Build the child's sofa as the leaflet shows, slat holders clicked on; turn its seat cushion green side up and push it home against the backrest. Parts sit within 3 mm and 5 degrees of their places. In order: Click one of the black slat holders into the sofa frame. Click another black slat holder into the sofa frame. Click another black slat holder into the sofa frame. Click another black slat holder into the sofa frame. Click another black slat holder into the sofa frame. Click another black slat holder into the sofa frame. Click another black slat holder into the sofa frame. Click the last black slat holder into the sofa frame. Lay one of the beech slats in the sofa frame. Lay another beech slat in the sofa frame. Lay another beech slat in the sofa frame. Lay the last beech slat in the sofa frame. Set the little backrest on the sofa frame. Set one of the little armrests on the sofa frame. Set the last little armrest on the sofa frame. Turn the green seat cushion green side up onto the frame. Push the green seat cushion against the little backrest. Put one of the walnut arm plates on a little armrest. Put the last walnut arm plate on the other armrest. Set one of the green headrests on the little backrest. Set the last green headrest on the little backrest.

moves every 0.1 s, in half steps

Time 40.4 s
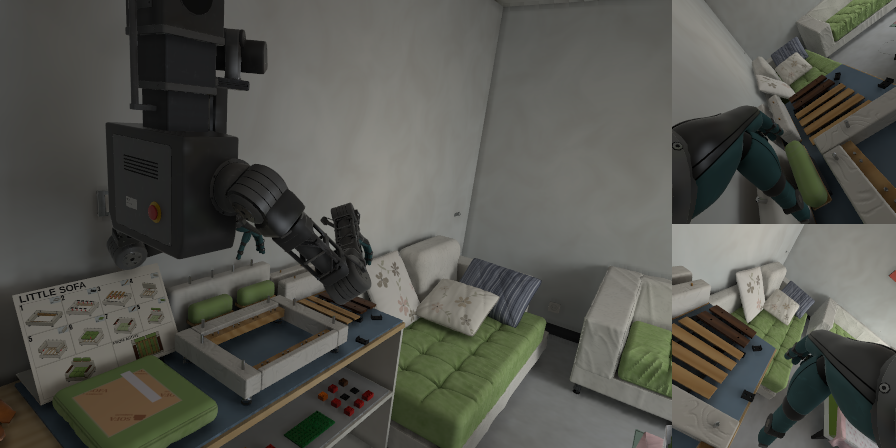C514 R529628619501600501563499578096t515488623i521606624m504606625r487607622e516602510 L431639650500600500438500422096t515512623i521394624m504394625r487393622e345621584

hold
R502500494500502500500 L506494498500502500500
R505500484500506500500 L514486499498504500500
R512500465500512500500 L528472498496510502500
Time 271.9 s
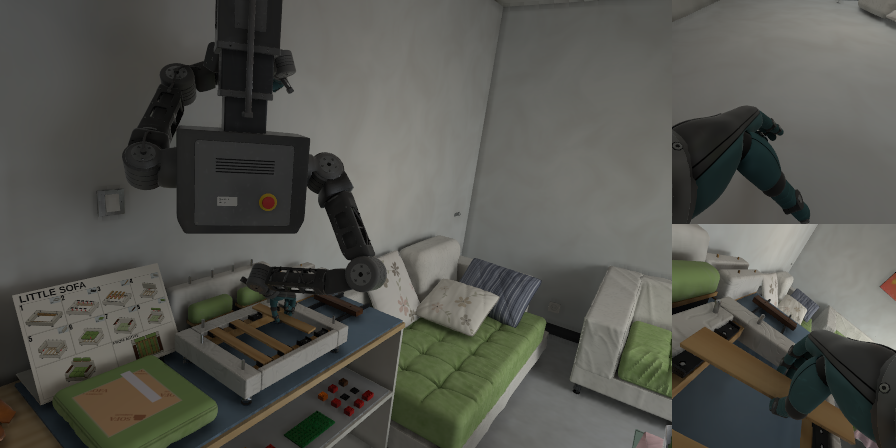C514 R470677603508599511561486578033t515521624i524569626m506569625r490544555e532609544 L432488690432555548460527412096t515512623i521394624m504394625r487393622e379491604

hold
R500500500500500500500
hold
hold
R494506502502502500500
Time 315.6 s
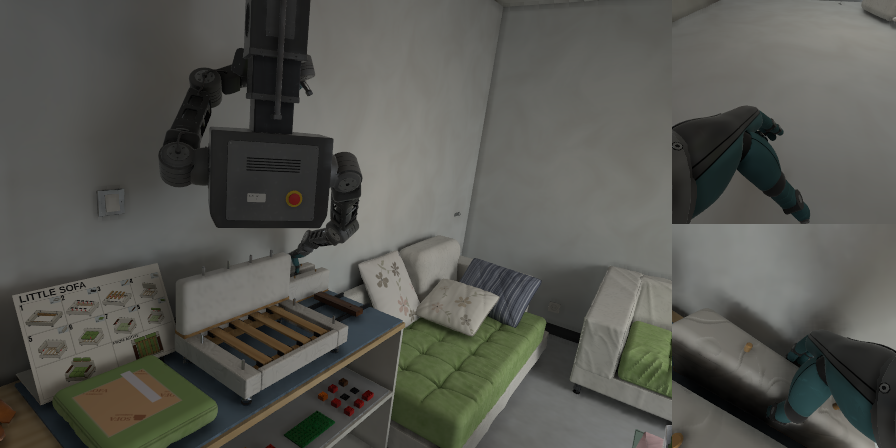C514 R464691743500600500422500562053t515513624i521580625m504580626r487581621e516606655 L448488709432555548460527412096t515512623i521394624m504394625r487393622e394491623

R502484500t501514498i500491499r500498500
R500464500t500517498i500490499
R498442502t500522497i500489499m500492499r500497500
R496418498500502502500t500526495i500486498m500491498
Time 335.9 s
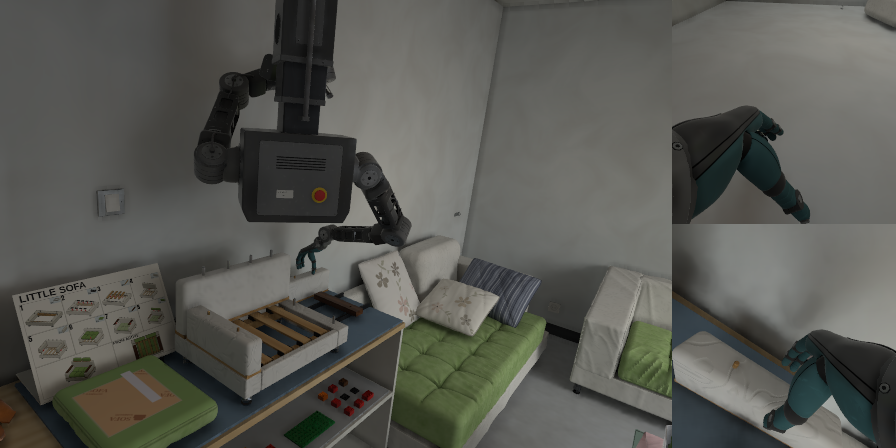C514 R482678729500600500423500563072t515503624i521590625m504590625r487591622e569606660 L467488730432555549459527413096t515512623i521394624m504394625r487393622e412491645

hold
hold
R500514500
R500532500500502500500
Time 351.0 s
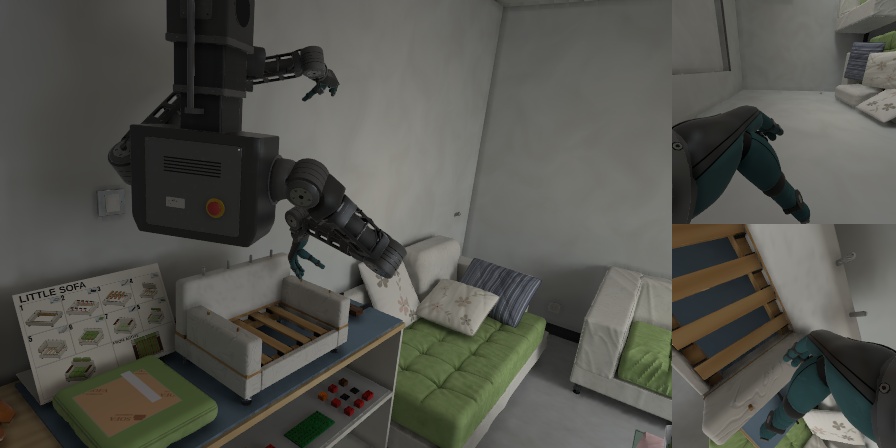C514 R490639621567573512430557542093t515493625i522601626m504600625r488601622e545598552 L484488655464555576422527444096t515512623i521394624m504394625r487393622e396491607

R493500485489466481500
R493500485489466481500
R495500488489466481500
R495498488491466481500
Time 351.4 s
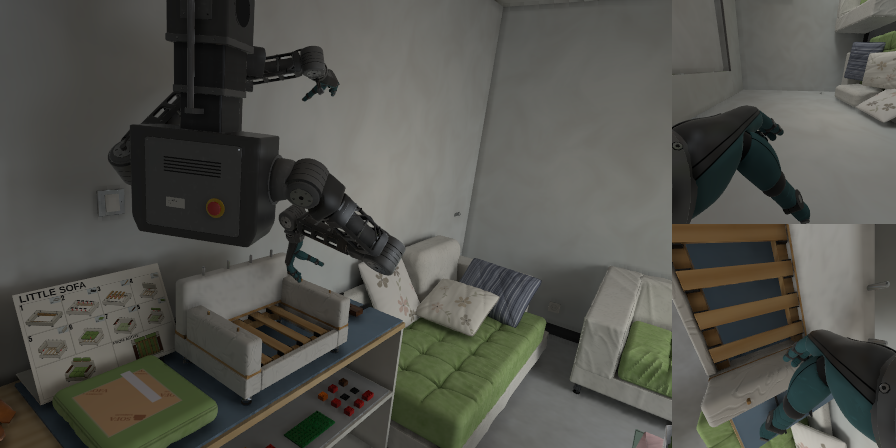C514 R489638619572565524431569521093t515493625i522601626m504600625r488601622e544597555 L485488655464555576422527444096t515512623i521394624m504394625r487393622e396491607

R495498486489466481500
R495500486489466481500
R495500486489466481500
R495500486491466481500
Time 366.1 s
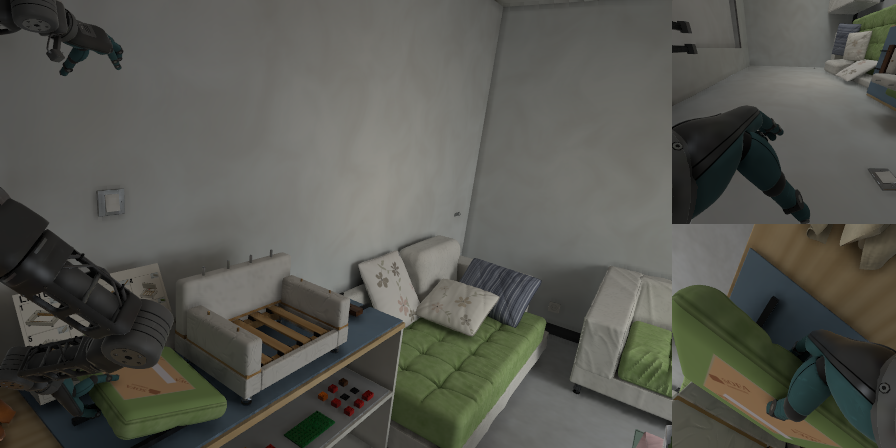C514 R377676489562516577490599487060t517517625i520592626m504592625r487592622e421604432 L356488523454555570430527434096t515512623i521394624m504394625r487393622e274491463

R479412483481506517500e532470508
R481410487477508520500
R481410491475508520500
R484410493474508522500
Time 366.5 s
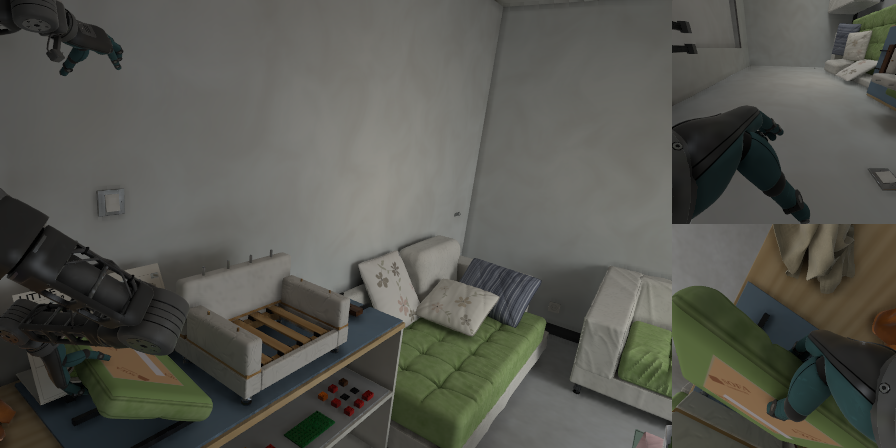C514 R373660485561539569474592471060t517517625i521592626m504592625r487592622e428598433 L356488523454555570430527434096t515512623i521394624m504394625r487393622e274491463

R484412495476508522500
R488412497476510522500t499539487i500475499r501496500
R488414497474510524500
R492416499474508524500
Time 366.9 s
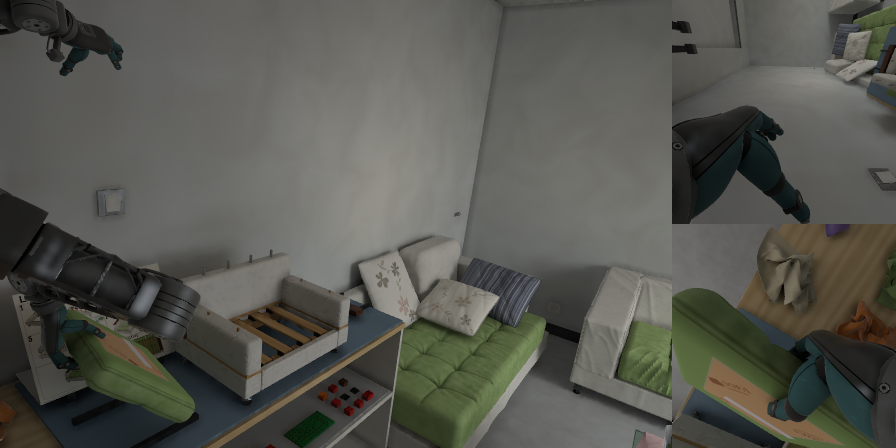C514 R369643483555562556457579456060t515517624i521592626m504592625r488592622e432592434 L356488523454555570430527434096t515512623i521394624m504394625r487393622e274491463

R494418500476508524500
R496420500476508524500
R496422500476508526500
R498424502476508526500
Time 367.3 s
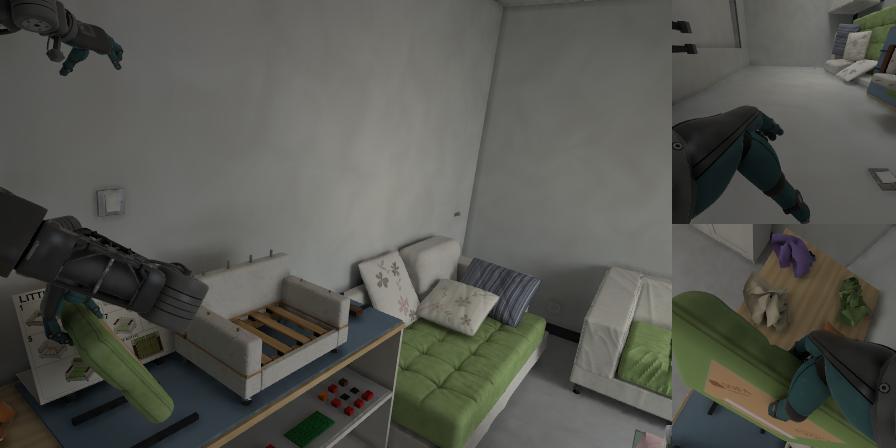C514 R368628482544580541441560445060t514517624i521592626m504592625r488592622e435587435 L356488523454555570430527434096t515512623i521394624m504394625r487393622e274491463

R500426502476510528500
R502428502476508528500
R504430502476508528500
R506434502476508528500
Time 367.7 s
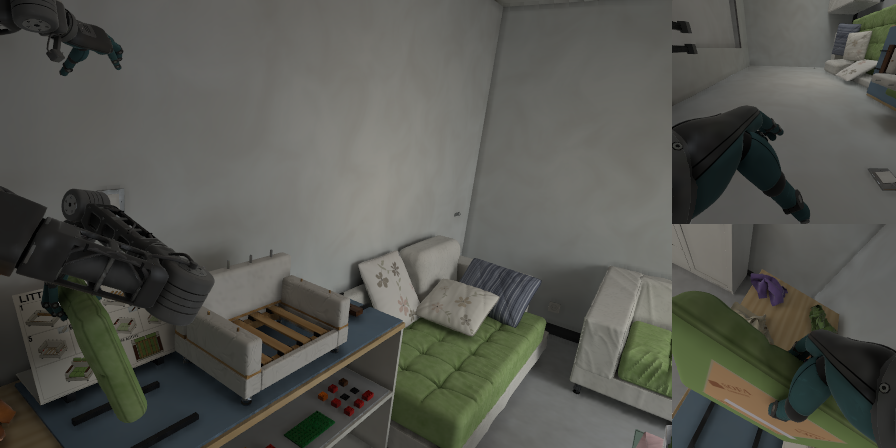C514 R368615481528593524428536440060t514517624i521592626m504592625r488592622e437583435 L356488523454555570430527434096t515512623i521394624m504394625r487393622e274491463

R506436502476508528500
R508438501478508529500t503539487
R510440501478508529500
R510446499478508531500
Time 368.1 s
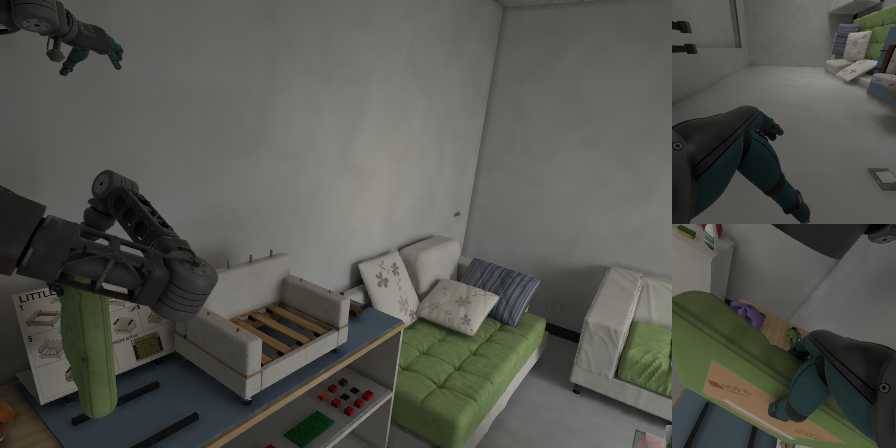C514 R368603480508599507420511441060t515516624i521591626m504592625r488592622e439581434 L356488523454555570430527434096t515512623i521394624m504394625r487393622e274491463

R510448497478508531500
R512450497478508531500e511490487
R512452497480506531500e511492485
R512460497482506529500e509496485
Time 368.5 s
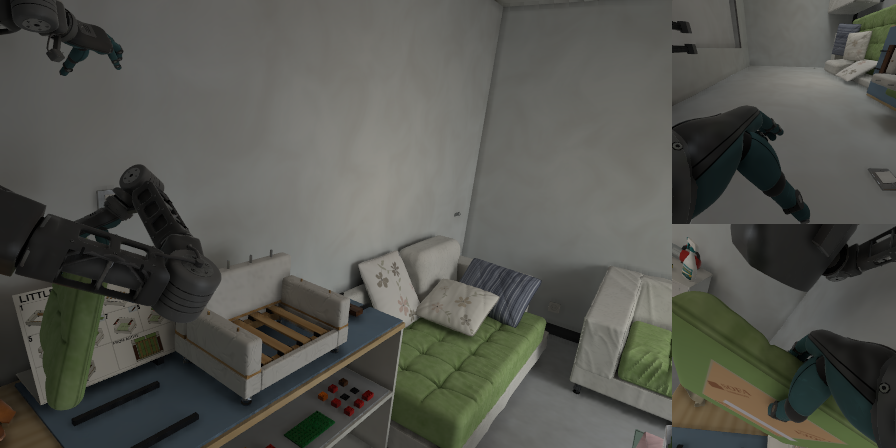C514 R370594479487599492418485445060t515516624i521591626m504591626r488592622e441579431 L356488523455555570430527434096t515512623i521394624m504394625r487393622e274491463

R508468497484506525500e507500484
R506476498487504517500
R504482498491502511500t503541486
R502490500495502508500
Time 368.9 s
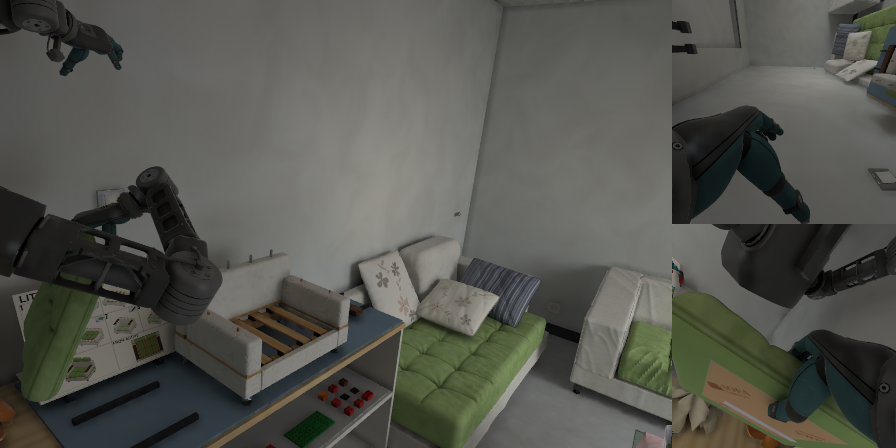C514 R371589478475595484419470449060t515515624i521590626m504591626r488591622e442580429 L356488523454555570430527434096t515512623i521394624m504394625r487393622e274491463

R502494500
hold
hold
hold
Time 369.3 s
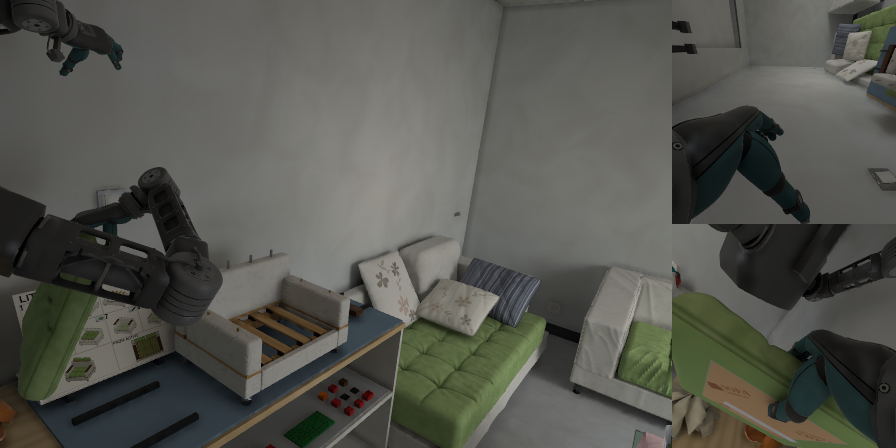C514 R371589478473595484419468450060t515515624i521590626m504591626r488591622e442580429 L356488523454555570430527434096t515512623i521394624m504394625r487393622e274491463

hold
B503499498
B507496495
B512492490
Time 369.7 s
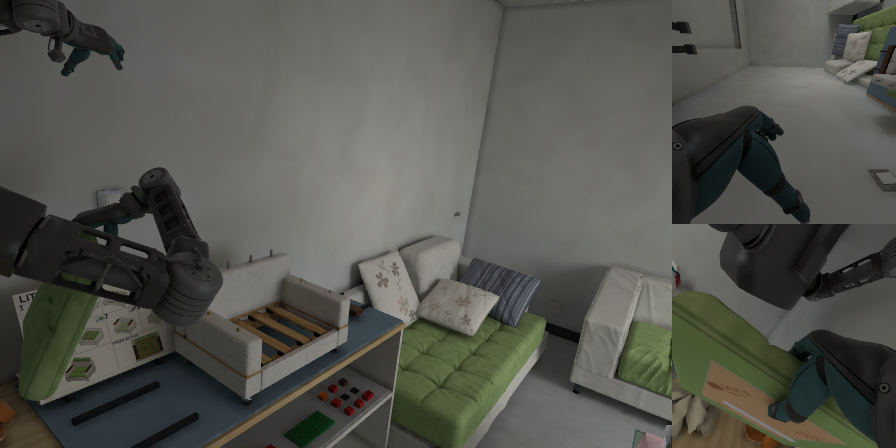C514 R371589479473595484419468450060t515515624i521590626m504591626r488591622e443580429 L357488524455555570430527434096t515512623i521394624m504394625r487393622e275491465

B516488486
Rt504541486m500482497r500496499 B521485481
B527483478
B532480474
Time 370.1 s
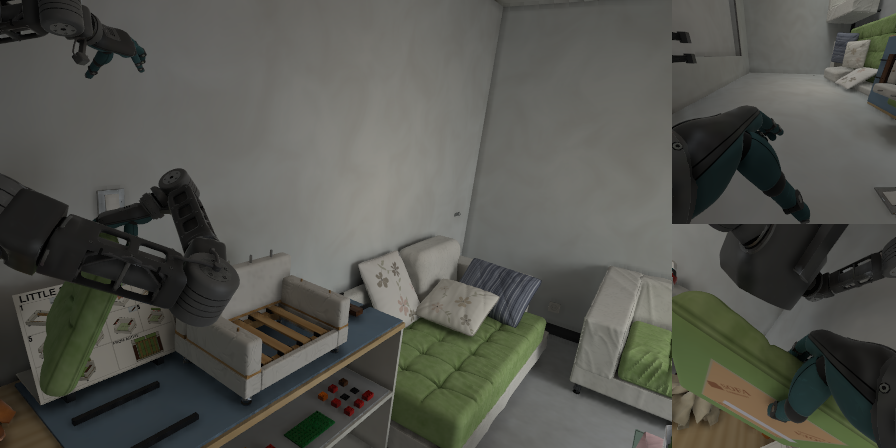C514 R382589483472595485417469454060t516515624i521590626m504590626r488591622e451580430 L370488529458555572427527437096t515512623i521394624m504394625r487393622e285491474

Rr500495500 B537477471
R502496500498500502500 B542476467
B547475464
B551473461
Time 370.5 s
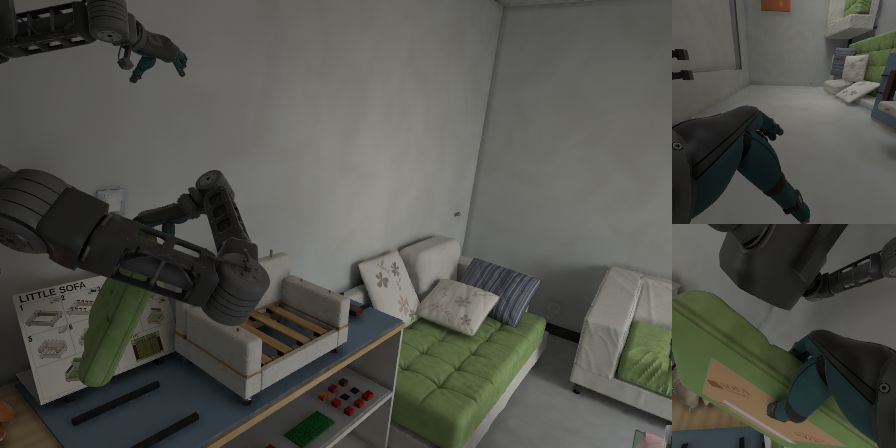C514 R400589492471595487413468462060t516515624i521590626m504590626r488590621e465580433 L392488539465555576422527444096t515512623i521394624m504394625r487393622e303491491

B556472458
B561472456
B565472454
B569473452
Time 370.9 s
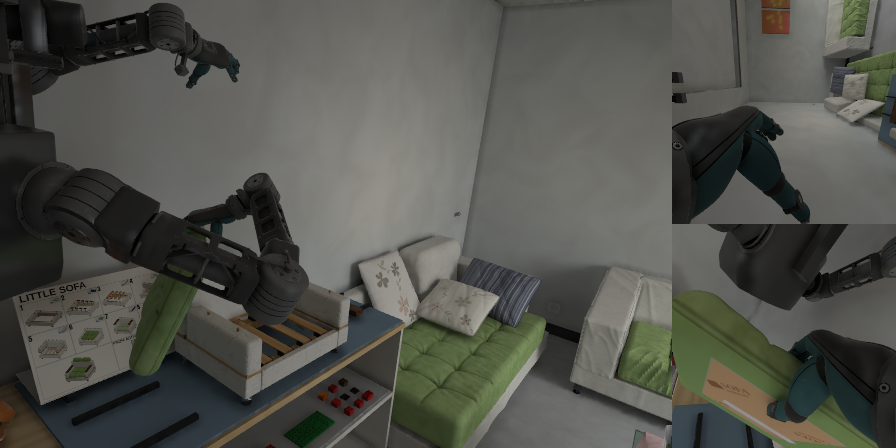C514 R422589502470595490410468472060t516515624i521590626m504590626r488590621e482580437 L419488549473555579416527453096t515512623i521394624m504394625r487393622e329491515

B572475450
B574477450
B576479449
B577482449
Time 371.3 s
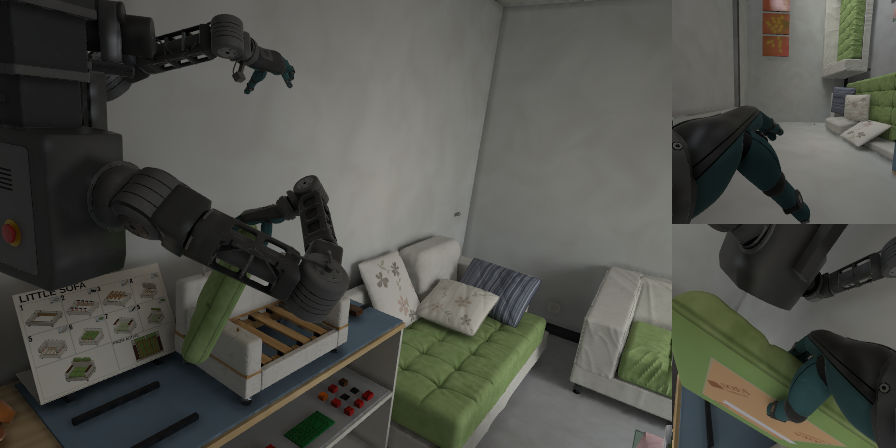C514 R454589516469595495406468486060t516515624i521590626m504590626r488590621e501580443 L458488563486555582410527466096t515512623i521394624m504394625r487393622e360491541

B578485449
B578488449
B577490450
B575493451
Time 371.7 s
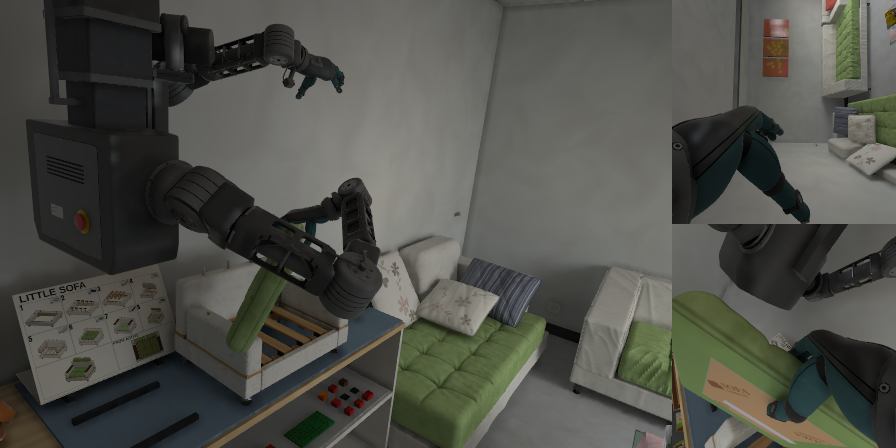C514 R481589528468595500405468500060t516515624i521590626m504590626r488590621e516580449 L492488574498555584406527480096t515512623i521394624m504394625r487393622e391491566

B572496453
R500496500 B570499454
B566501456
B562503458
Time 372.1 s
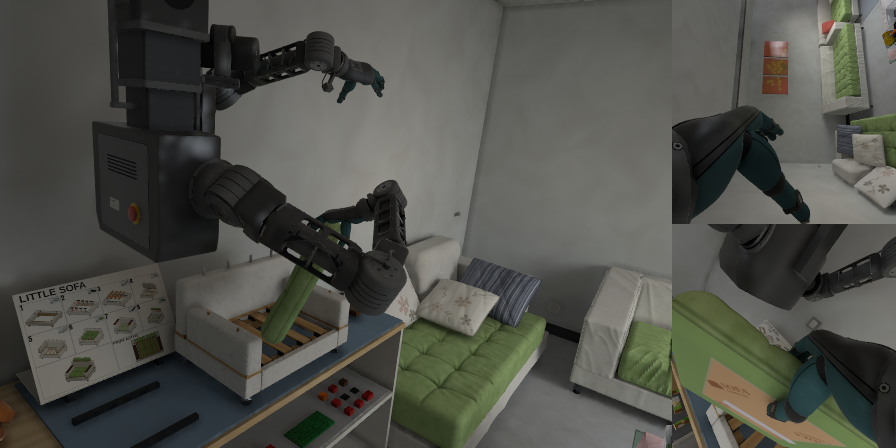C514 R503589538469595504406468512060t516515624i521590626m504590626r488590621e528580454 L520488582508555583404527492096t515512623i521394624m504394625r487393622e419491587

B557504462
B552506465
Rt501541486r500495500 B547507468
B542507471
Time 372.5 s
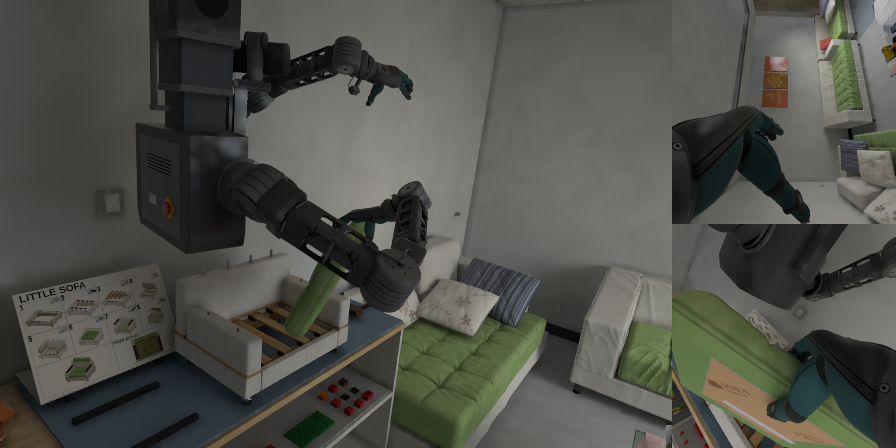C514 R519589544469595507408468521060t516515624i521590626m504590626r487590621e535580459 L540488587517555582404527502096t515512623i521394624m504394625r487393622e440491602

B536506475
B530506479
B524505482
B518504486
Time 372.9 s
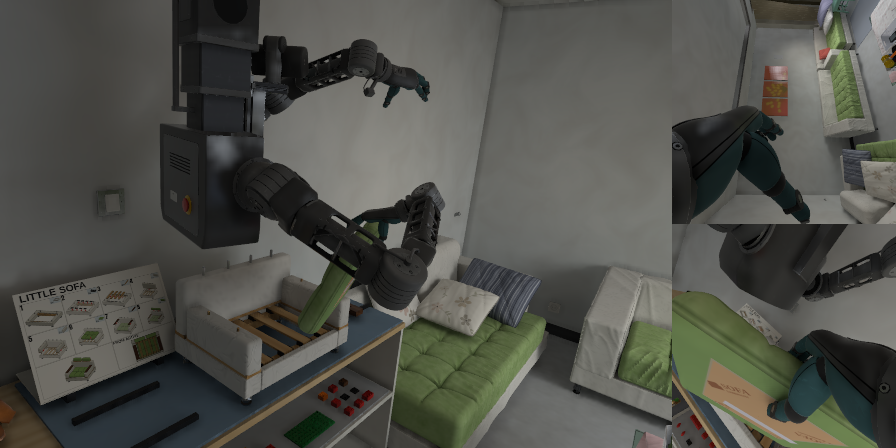C514 R528589548470595509409468527060t516515624i521590626m504590625r487590621e539580462 L552488589522555581404527508096t515512623i521394624m504394625r487393622e453491610

B512503491
B506502496
hold
hold
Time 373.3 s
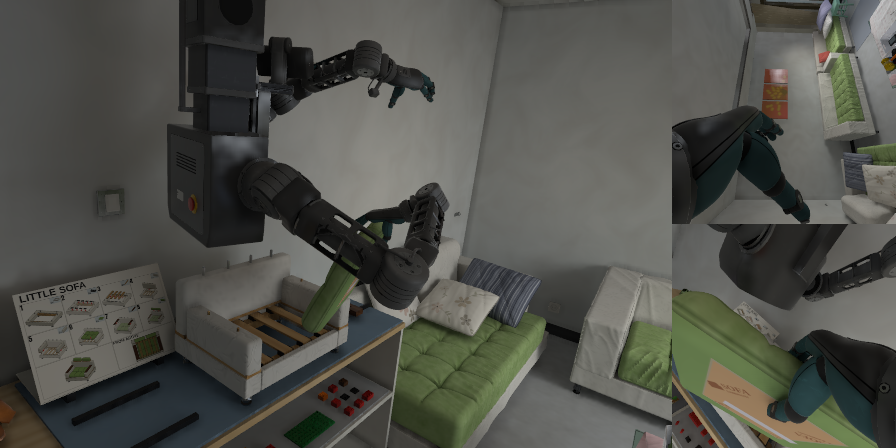C514 R531589549470595509410468529060t516515624i521590626m504590625r487590621e540580463 L555488590523555580404527510096t515512623i521394624m504394625r487393622e457491612

hold
hold
hold
R496500504502502506500
